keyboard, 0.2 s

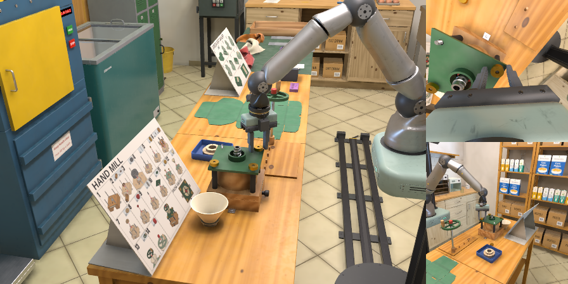R 136 691 1299, 0 100 0, 94 0 35, 42. Base. Camera 851, -1 46 89, 100 2 0

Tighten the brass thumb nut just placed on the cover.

> q2 x39
